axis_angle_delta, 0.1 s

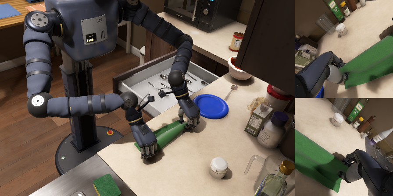R 604 -80 926, 1 0 -100, 100 2 1, 17, tips 16 29 124, 21 63 125, 4 59 125, -13 60 122, -28 67 110. L 603 146 925, 0 0 -100, -100 -2 0, 9, tips 15 -32 125, 21 -53 126, 4 -59 125, -12 -62 121, -28 -59 109. Base. Camera 1074 -555 1741, -56 54 -63, 65 76 7

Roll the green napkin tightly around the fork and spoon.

right position: 0.0 0.0 0.0; gripper: 0.8; thumb: -0.1 0.5 0.0; index: 0.0 -0.5 0.0; middle: 0.0 -0.5 0.0; ring: 0.0 -0.6 0.0; little: 0.0 -0.6 0.0
left position: 0.0 0.0 0.0; gripper: 0.0; thumb: 0.0 -0.6 0.0; index: 0.0 0.5 -0.1; middle: 0.0 0.5 0.0; ring: 0.0 0.4 0.0; little: 0.1 0.5 0.0
